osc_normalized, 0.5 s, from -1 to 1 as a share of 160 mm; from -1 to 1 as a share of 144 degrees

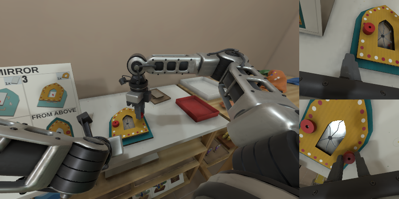R 408 -222 61, 1 0 -100, 53 -85 0, 27. L 371 -62 23, 64 -21 -74, -31 -95 0, 0. Base. Head -37 32. Camera 112 -53 342, 68 -51 -53, -60 -80 0

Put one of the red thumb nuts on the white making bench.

[-0.139, -0.242, 0.028, 0.000, 0.002, -0.335, 1.00, 0.000, 0.000, 0.000, 0.000, 0.000, 0.000, 1.00, 0.000, 0.000, 0.000, 0.000, 0.000]
